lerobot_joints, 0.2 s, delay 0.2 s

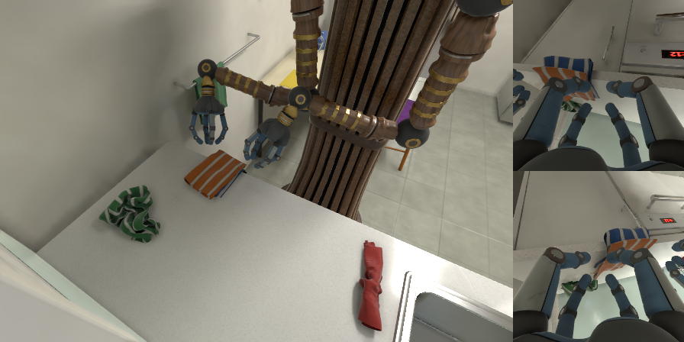R joints 85 -17 -22 122 35 -110 -111, 408 -408 974, 51 39 -77, 34 73 60, 48, tips 0 -34 179, 34 0 179, 0 34 179, -34 0 179. L joints -40 -10 -27 116 -32 -78 20, 377 -182 973, 60 -23 -77, -53 61 -59, 48, tips 0 34 179, 34 0 179, 0 -34 179, -33 0 179. Torso joints 576. Camera 936 250 1701, -53 -40 -75, -61 79 0
{"right_j1.pos": 85.1, "right_j2.pos": -16.9, "right_j3.pos": -22.4, "right_j4.pos": 122.2, "right_j5.pos": 35.3, "right_j6.pos": -110.3, "right_j7.pos": -110.6, "right_grip.pos": 25, "right_thumb_x.pos": 0.0, "right_thumb_y.pos": -33.9, "right_thumb_z.pos": 179.0, "right_index_x.pos": 34.0, "right_index_y.pos": 0.0, "right_index_z.pos": 178.7, "right_middle_x.pos": -0.3, "right_middle_y.pos": 33.8, "right_middle_z.pos": 178.8, "right_ring_x.pos": -34.3, "right_ring_y.pos": 0.0, "right_ring_z.pos": 179.0, "left_j1.pos": -39.8, "left_j2.pos": -9.9, "left_j3.pos": -26.6, "left_j4.pos": 116.4, "left_j5.pos": -31.5, "left_j6.pos": -77.8, "left_j7.pos": 20.4, "left_grip.pos": 25, "left_thumb_x.pos": 0.0, "left_thumb_y.pos": 33.6, "left_thumb_z.pos": 179.1, "left_index_x.pos": 33.9, "left_index_y.pos": 0.1, "left_index_z.pos": 179.1, "left_middle_x.pos": 0.3, "left_middle_y.pos": -34.1, "left_middle_z.pos": 178.5, "left_ring_x.pos": -33.4, "left_ring_y.pos": 0.0, "left_ring_z.pos": 178.7, "t1.pos": 576.3}

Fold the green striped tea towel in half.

{"right_j1.pos": 84.5, "right_j2.pos": -14.3, "right_j3.pos": -23.8, "right_j4.pos": 123.5, "right_j5.pos": 36.7, "right_j6.pos": -111.8, "right_j7.pos": -106.3, "right_grip.pos": 25, "right_thumb_x.pos": 0.0, "right_thumb_y.pos": -33.7, "right_thumb_z.pos": 178.9, "right_index_x.pos": 33.8, "right_index_y.pos": 0.0, "right_index_z.pos": 178.7, "right_middle_x.pos": -0.5, "right_middle_y.pos": 33.8, "right_middle_z.pos": 178.7, "right_ring_x.pos": -34.2, "right_ring_y.pos": 0.1, "right_ring_z.pos": 179.0, "left_j1.pos": -39.1, "left_j2.pos": -10.4, "left_j3.pos": -25.7, "left_j4.pos": 120.2, "left_j5.pos": -30.6, "left_j6.pos": -80.0, "left_j7.pos": 17.2, "left_grip.pos": 25, "left_thumb_x.pos": 0.0, "left_thumb_y.pos": 33.6, "left_thumb_z.pos": 179.1, "left_index_x.pos": 33.8, "left_index_y.pos": 0.1, "left_index_z.pos": 179.1, "left_middle_x.pos": 0.2, "left_middle_y.pos": -34.2, "left_middle_z.pos": 178.5, "left_ring_x.pos": -33.5, "left_ring_y.pos": 0.0, "left_ring_z.pos": 178.7, "t1.pos": 576.3}
